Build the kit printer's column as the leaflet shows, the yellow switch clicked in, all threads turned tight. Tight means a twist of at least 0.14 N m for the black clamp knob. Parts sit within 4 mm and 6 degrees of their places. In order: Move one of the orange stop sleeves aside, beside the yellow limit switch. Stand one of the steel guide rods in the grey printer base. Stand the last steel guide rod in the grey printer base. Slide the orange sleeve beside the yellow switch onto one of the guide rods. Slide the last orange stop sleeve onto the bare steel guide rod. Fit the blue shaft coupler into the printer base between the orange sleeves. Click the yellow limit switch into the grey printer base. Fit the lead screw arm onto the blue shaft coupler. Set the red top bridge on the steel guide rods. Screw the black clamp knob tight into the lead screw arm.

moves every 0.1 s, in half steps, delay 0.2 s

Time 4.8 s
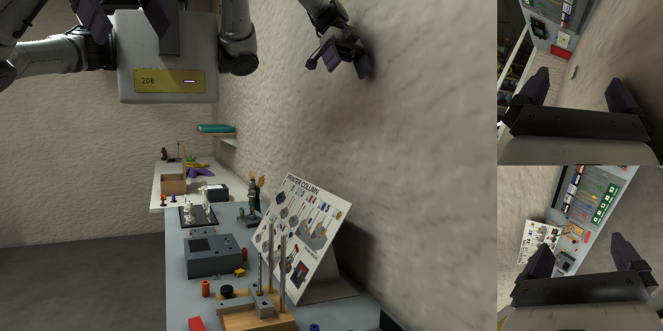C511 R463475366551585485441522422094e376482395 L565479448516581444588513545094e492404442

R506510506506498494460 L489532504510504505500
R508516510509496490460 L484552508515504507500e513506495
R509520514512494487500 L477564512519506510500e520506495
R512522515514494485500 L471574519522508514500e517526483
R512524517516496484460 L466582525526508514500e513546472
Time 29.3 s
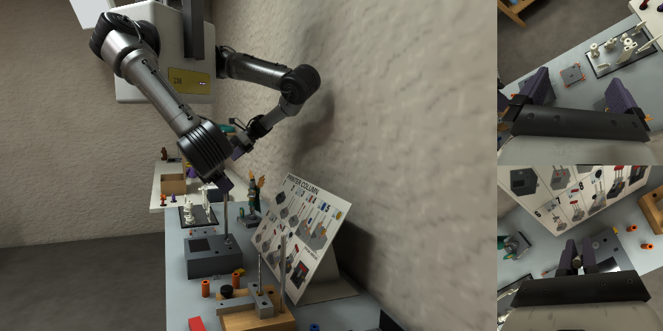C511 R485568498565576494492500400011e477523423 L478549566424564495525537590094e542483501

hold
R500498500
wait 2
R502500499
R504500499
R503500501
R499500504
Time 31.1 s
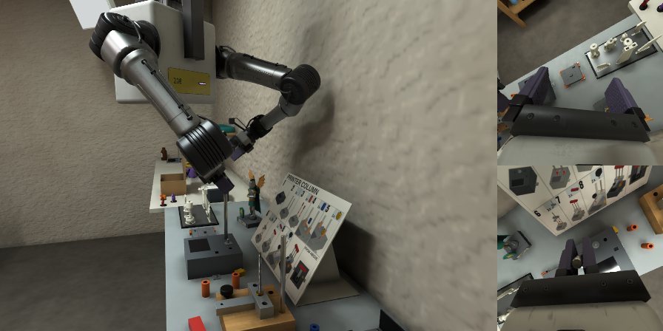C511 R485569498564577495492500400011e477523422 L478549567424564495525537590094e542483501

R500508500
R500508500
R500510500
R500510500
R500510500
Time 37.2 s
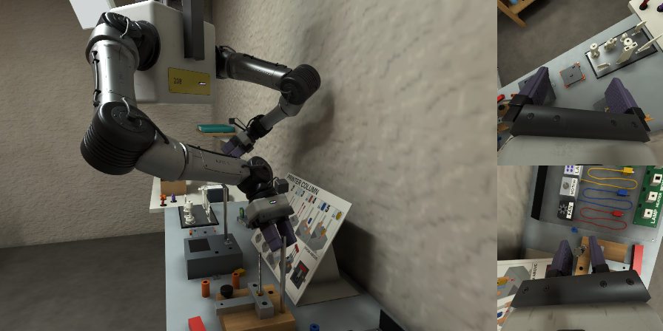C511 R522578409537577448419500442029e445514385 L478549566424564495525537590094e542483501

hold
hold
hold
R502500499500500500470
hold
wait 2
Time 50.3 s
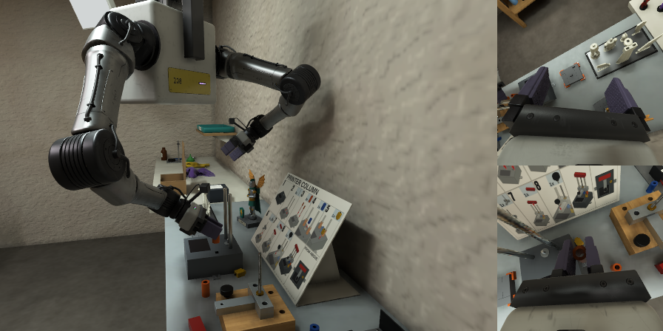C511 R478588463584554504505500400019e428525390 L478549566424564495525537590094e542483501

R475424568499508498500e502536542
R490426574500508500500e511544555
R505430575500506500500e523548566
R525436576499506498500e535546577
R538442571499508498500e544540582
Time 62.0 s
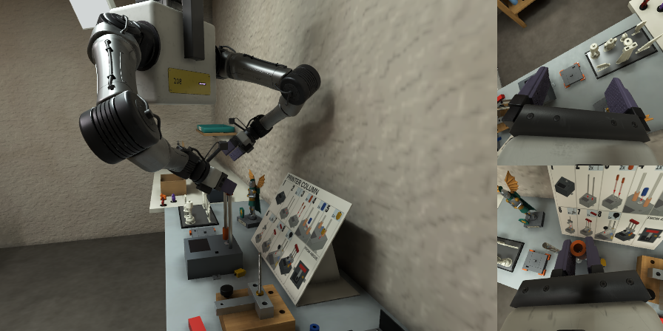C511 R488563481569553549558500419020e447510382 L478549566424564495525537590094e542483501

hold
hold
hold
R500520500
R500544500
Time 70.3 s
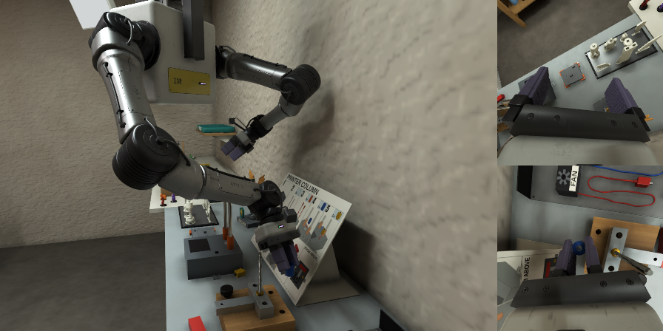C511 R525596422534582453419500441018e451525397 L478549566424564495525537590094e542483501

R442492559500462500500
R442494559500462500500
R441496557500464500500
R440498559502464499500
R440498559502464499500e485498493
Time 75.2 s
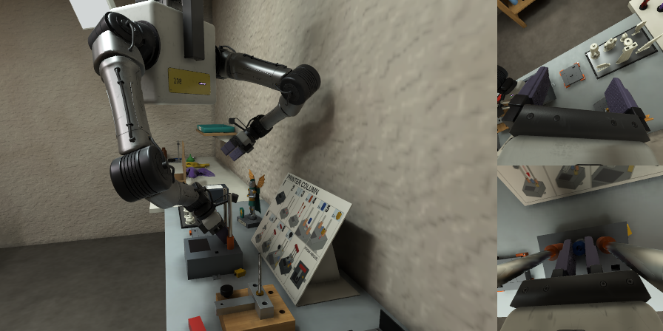C511 R484607489556582516527500404020e445535409 L478549566424564495525537590094e542483501

R496486499
R490468497
R485452493
R480444492498500501527
R474460486501506504500
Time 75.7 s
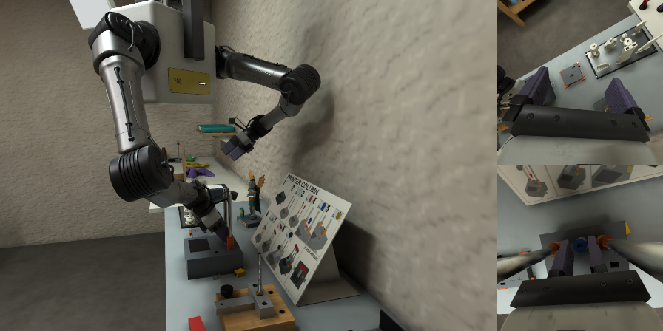C511 R483604489555582516527500404026e445535408 L478549567424564495525537590094e542483501

R468482475503514508500
R460500459508532516500
R457512443511552526500
R470522434513562530500
R491526433513564530500
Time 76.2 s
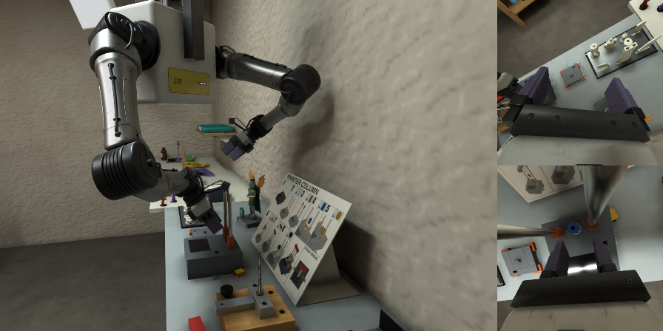C511 R476596485553584512519502402042e439532401 L478549566424564495525537590094e542483501

R520530442513564531500e494492489
R543532453514566533500
R561528470514566533500
R565524481514566533500
R569522491515564531500
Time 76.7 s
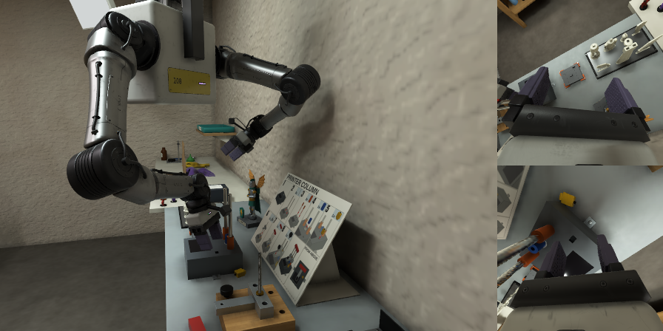C511 R476603467527596499453512412053e432531397 L478549566424564495525537590094e542483501

R566520496513558530500
R553518500510542522500
R539516503506524511500
R519510500501510504500
R508502499
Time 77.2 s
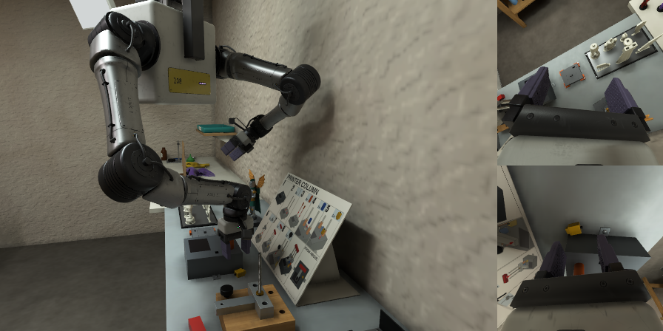C511 R493609464499600504413501451053e442534406 L479549566424564495525537590094e542483501

R502500499
hold
hold
R498512501
R500528500503498501500
R499544503
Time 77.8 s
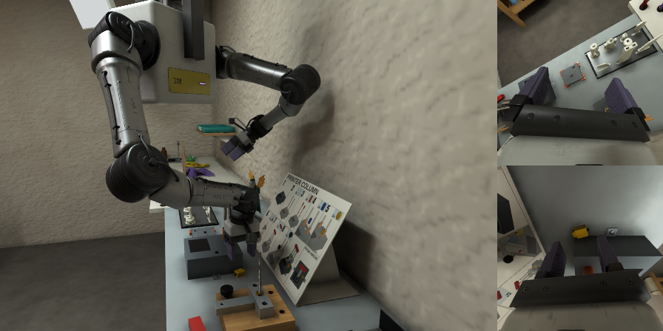C511 R496610464498600505411500455053e444535407 L478549566424564495525537590094e542483501

R501556502503500501500
R498554501503500501500
R498544501
R499530498
R500518500
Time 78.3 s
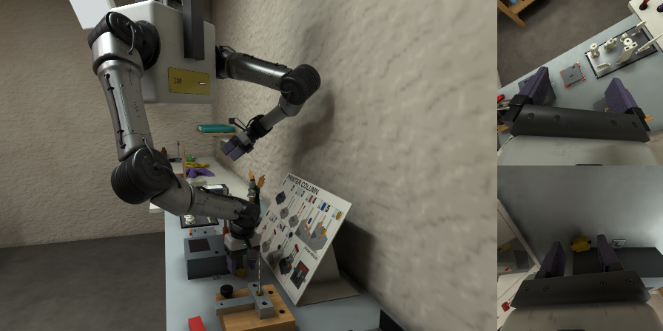C511 R495622465496600507411500454053e444538413 L478549567424564495525537590094e542483501

R500508500
hold
hold
R500500500500500500460
R500500500500500500460
R500500500500500500460
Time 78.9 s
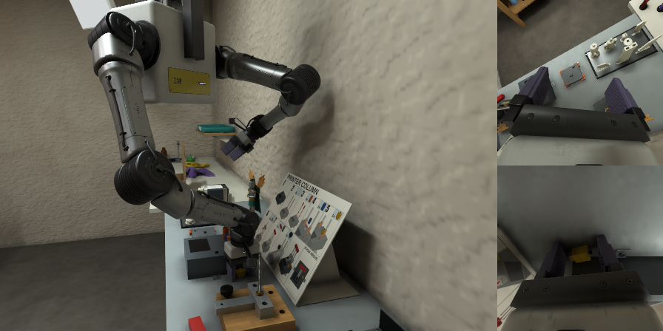C511 R495627465496600507411500454053e445539415 L478549566424564495525537590094e542483501

R500500500500500500460
R500500500500500500460
hold
hold
hold
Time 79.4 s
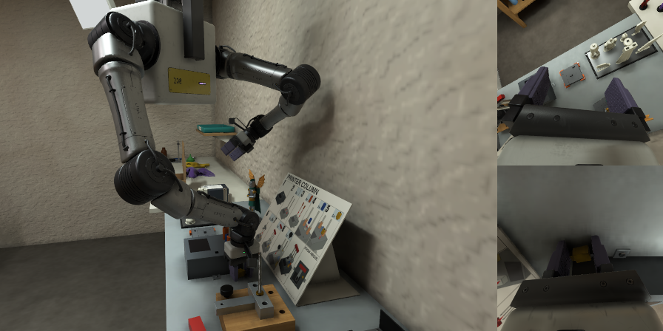C511 R495627465496600507411500454037e445539415 L478549566424564495525537590094e542483501

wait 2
R500488500
R502478495
R509484478
R513496459
R516506450
R515512452
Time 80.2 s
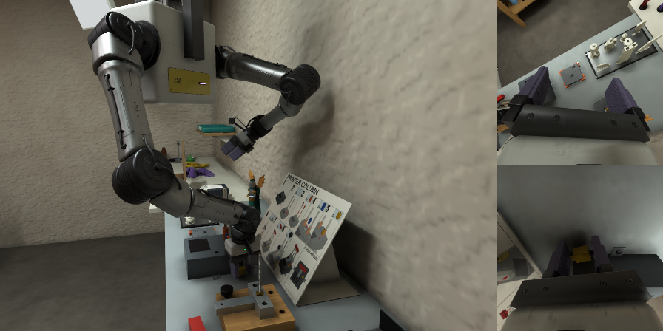C511 R496624462496600507411500454037e444538412 L478549567424564495525537590094e542483501

R510512469
R507510483
R502508493
hold
R500500500
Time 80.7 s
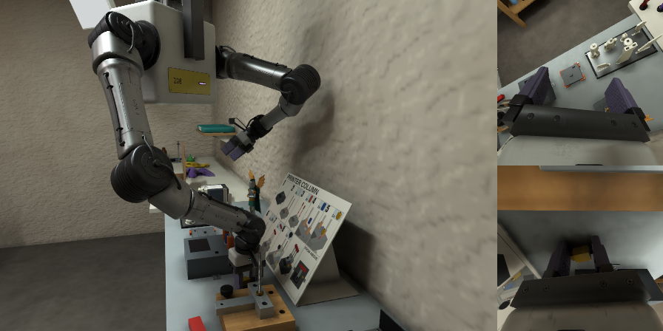C511 R499627452496600507411500454037e445536410 L478549566424564495525537590094e542483501

hold
R500500500500500500517
hold
hold
hold
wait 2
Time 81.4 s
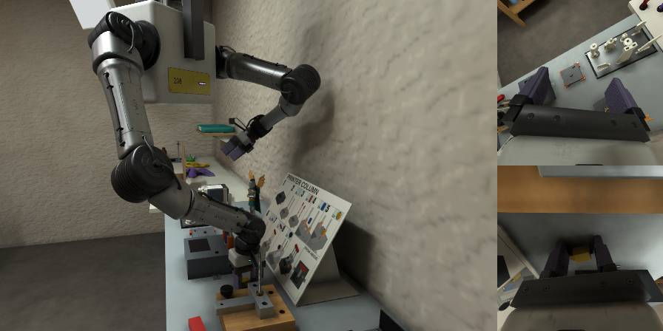C511 R499627452496600507411500454047e445536410 L478549566424564495525537590094e542483501

R500496500
R500480500
R500464500502502499487
R499464498506514500500
R498474501514528497500
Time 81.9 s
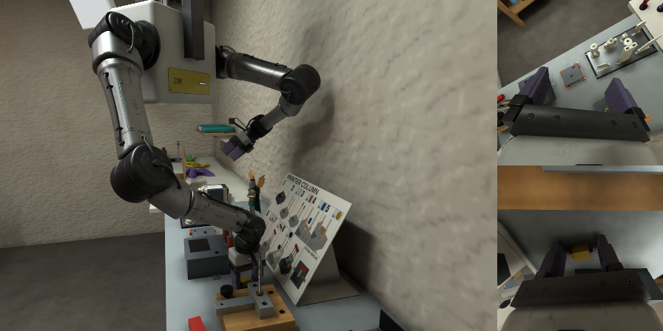C511 R499625453496600507411500454054e445535409 L478549567424564495525537590094e542483501

R494478502521544495500
R490478501527558493500
R489478500530564494500
R489480498530564494500
R489482498529564492500
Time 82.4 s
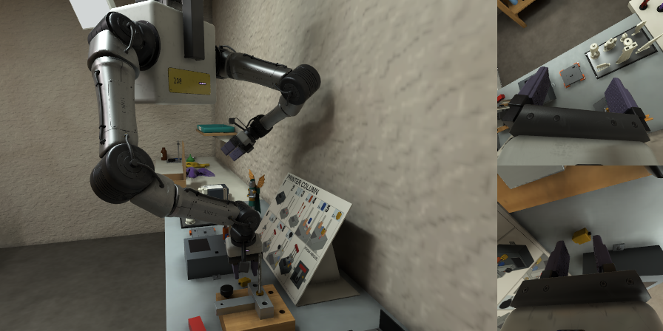C511 R498617453505597522401508486041e435535403 L478549566424564495525537590094e542483501

R484484497531562491500
R483484495531562491500
R485488495529564492500
R483496495529562492500
R487502498527556493500
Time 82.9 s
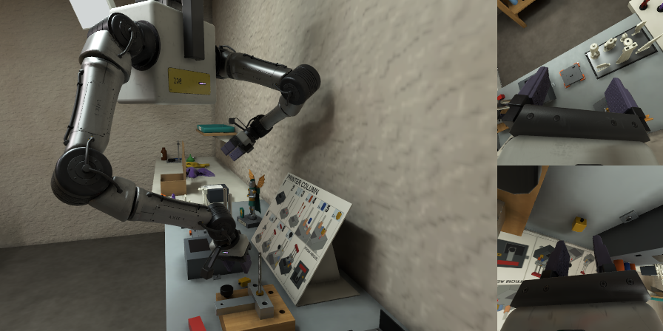C511 R495612452530587538412510547041e415536402 L478549566424564495525537590094e542483501

R495510498520542495500
R503514501511526496500
R505510502506512498500
hold
hold
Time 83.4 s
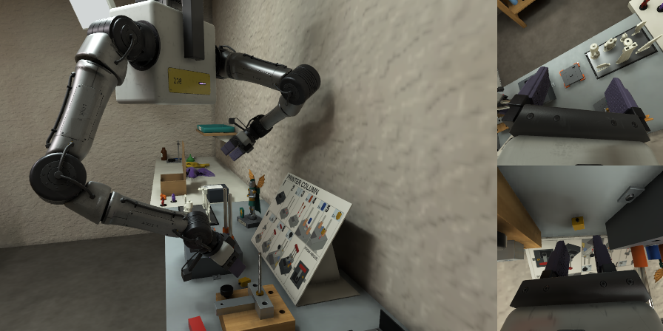C511 R492613451552577537442500581041e400539410 L478549566424564495525537590094e542483501

hold
R504514505
R512530509
R517540513498498501500
R519542512
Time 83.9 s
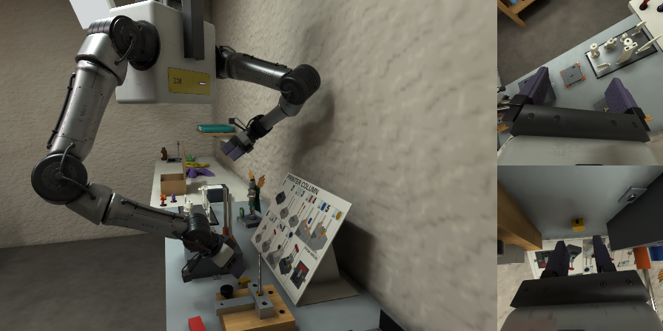C511 R493615452553577537443500582041e401540411 L478549566424564495525537590094e542483501

R514532510
R508520506
R503510501
hold
R500500500
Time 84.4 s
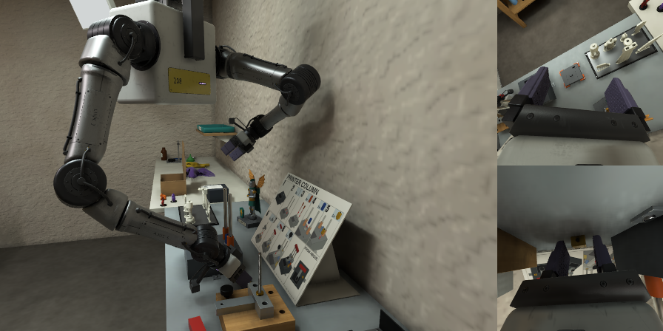C511 R497624454552577537442500582041e408543415 L478549566424564495525537590094e542483501

R500500500499500498460
hold
hold
hold
hold
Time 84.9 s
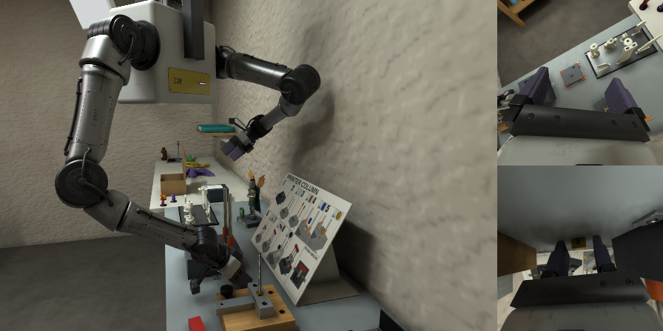C511 R497624454553577537442501582041e409543415 L478549566424564495525537590094e542483501

hold
hold
hold
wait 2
R500482500
R498466501500498500500
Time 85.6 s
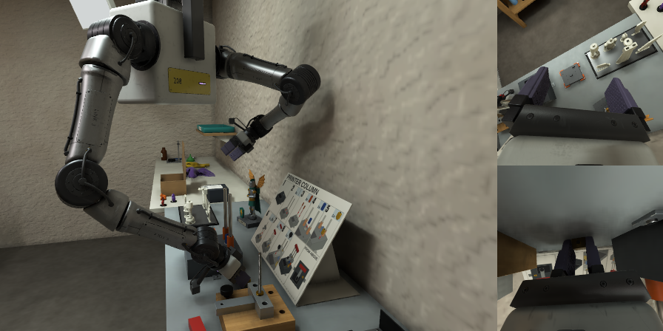C511 R497624454553577537442501582020e409543415 L478549566424564495525537590094e542483501

R496462501490488495500
R496464501480476490500
R495468504467464484500
R491472505457454479500
R488476508454450478500
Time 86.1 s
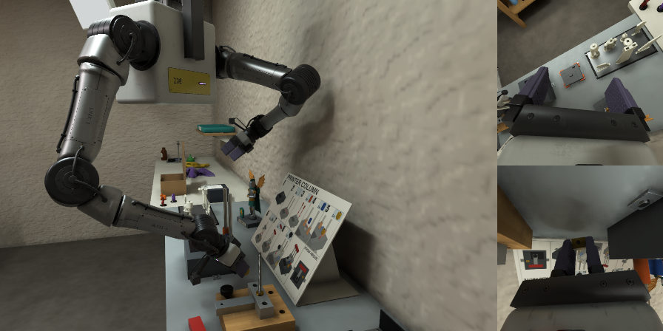C511 R496616455552578535433512573020e405541413 L478549566424564495525537590094e542483501

R488476508454450478500
R486478509454450478500
R484482514454448478500
R482484515454450478500
R482484515454450478500
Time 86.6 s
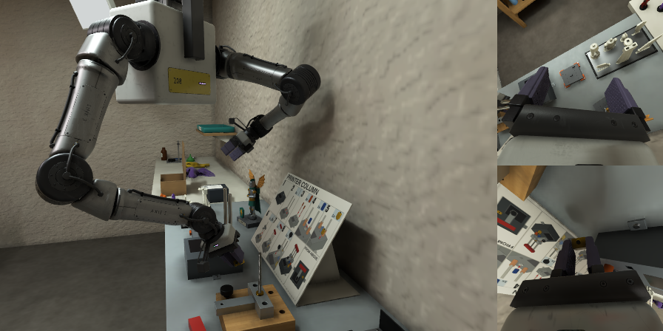C511 R493609457554580525416550521020e403539409 L478549566424564495525537590094e542483501

R480486516454450478500
R482488515454450478500
R480490516454450478500
R481488517454450478500
R481490517454450478500
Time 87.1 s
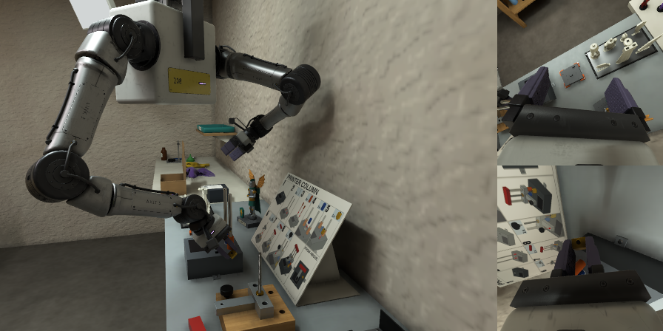C511 R488605461561577518434562458020e402537406 L478549566424564495525537590094e542483501

R479492518454448478500
R479494518454448478500
R479494518454450478500
R479496518454450478500
R479498518455450480500
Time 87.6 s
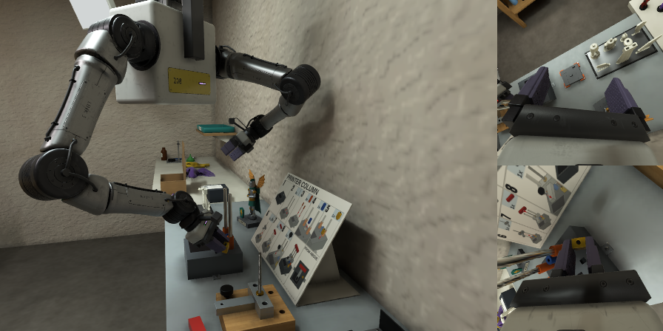C511 R482603466569571516479541411020e402535403 L478549566424564495525537590094e542483501

R479500518457454481500
R481502517464460481500
R483508517476472487500
R487510511487486494500
R494506506
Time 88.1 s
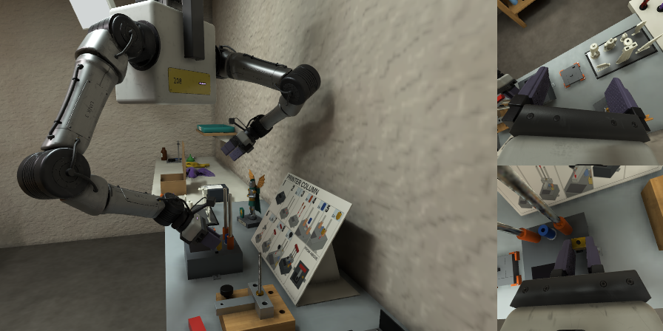C511 R477603471573565520521506402020e404534401 L478549566424564495525537590094e542483501

hold
R500500500
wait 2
R500504500
R501506502
R499508503
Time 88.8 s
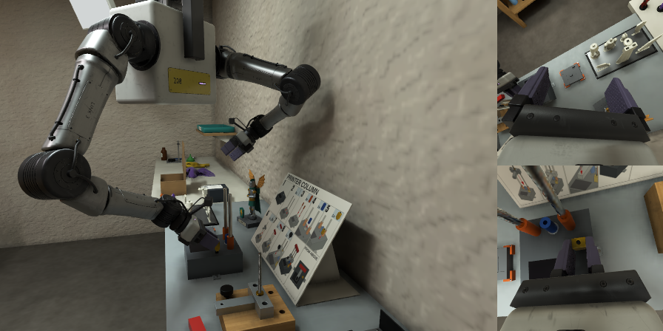C511 R475604472574564521527500404020e404534402 L478549566424564495525537590094e542483501

R500508500
R500510500
R500510500
R500508500
R500506500
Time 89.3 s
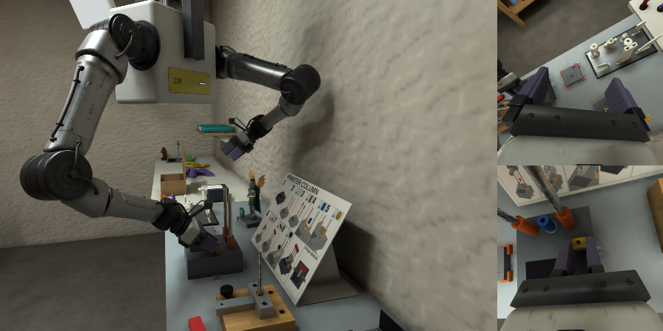C511 R475606473574564521527500404020e404535403 L478549566424564495525537590094e542483501

R500506500
R500510500
R500512500
R500514500
R500518500
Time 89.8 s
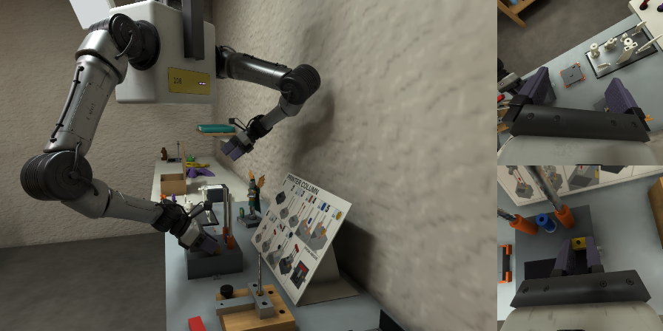C511 R475607473575563521527500404020e403536404 L478549566424564495525537590094e542483501

R500520500
R500522500
R500522500
hold
hold
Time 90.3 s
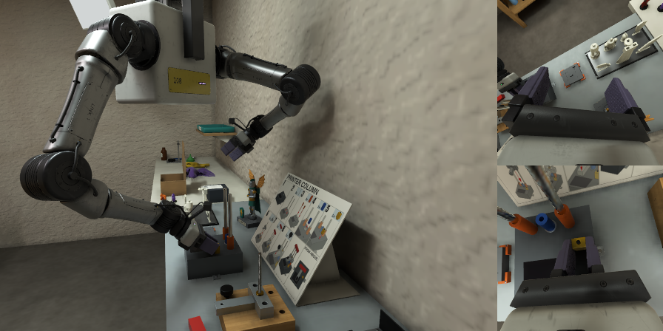C511 R475607473575562521527500404020e403536404 L478549566424564495525537590094e542483501

R500518500
R500514500
R500508500
R500502500
R500498500
R500496500
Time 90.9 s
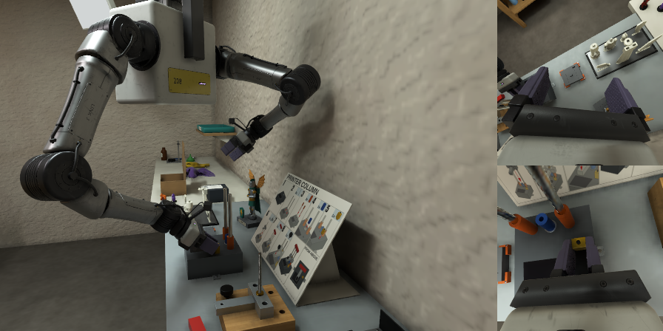C511 R475607473575563521527500404020e403536404 L478549566424564495525537590094e542483501

R500494500
hold
hold
R500500500
hold
hold
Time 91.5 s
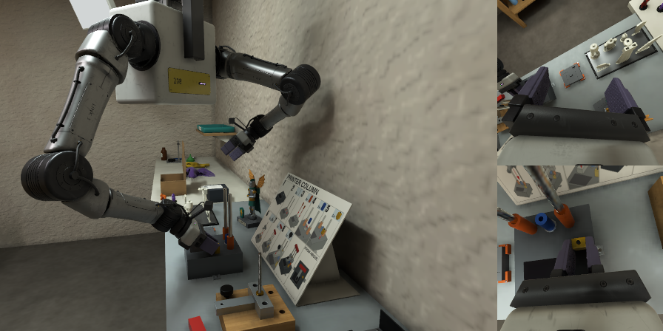C511 R475607473574564521527500404020e404536404 L478549567424564495525537590094e542483501

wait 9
R500500500500500500513
hold
hold
hold
hold
hold
R500498500
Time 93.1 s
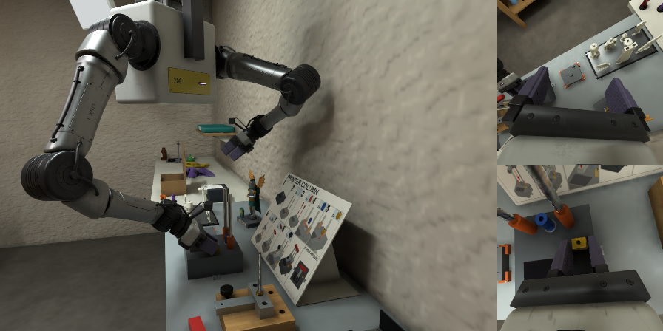C511 R475607473574564521527500404033e404536404 L478549566424564495525537590094e542483501

R496484499
R492470494500500500509
R495466479
R504470463499500503500
R513478436499500504500
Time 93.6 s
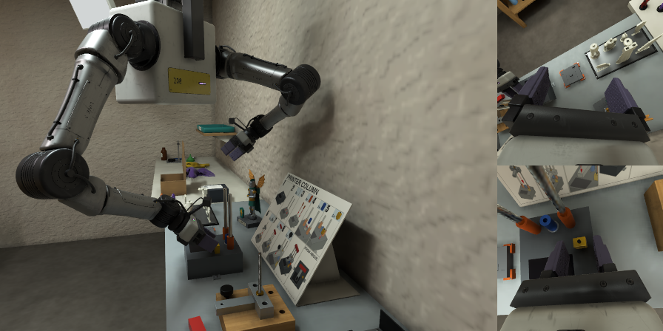C511 R474603472574564521527500404042e403534402 L478549566424564495525537590094e542483501

R523484414499500504500
R529490401498500507500
R533496400498500507500
R534500399498500507500
R534502399498500507500
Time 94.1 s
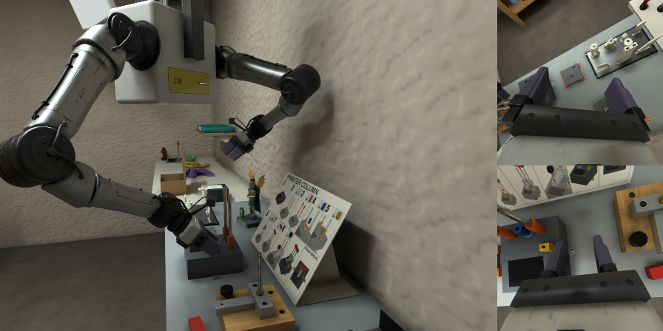C511 R479598451571568520527500404042e404523389 L478549566424564494525537590094e542483502

R535504401496500508500
R536508405496500508500
R536514411498500507500
R537516419499500504500
R531518443499500503500
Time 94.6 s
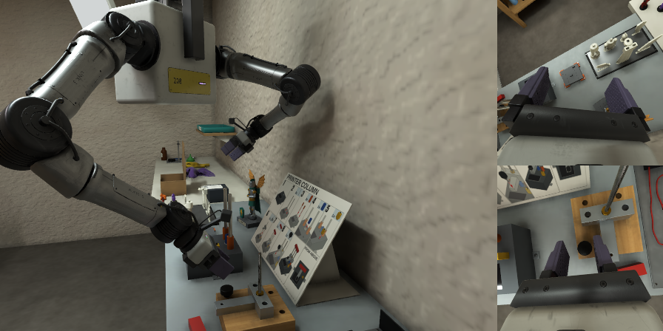C511 R489600424566573518527500404042e410512378 L478549566424564494525537590094e542483501

R521518469
R511514488
hold
R500500500
hold
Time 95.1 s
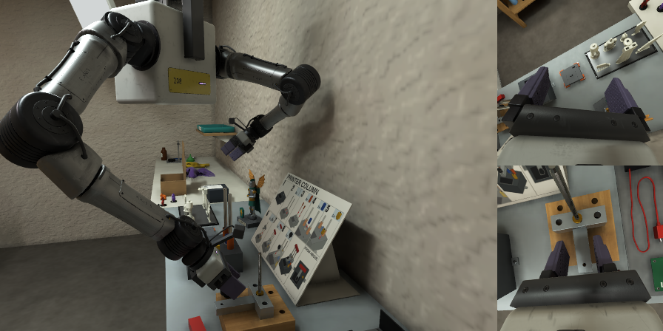C511 R495604413565574518527500404042e415510377 L478549567424564495525537590094e542483501

R501502502
R507514502
R515528505501500502500
R520538510
R522540509498500501500
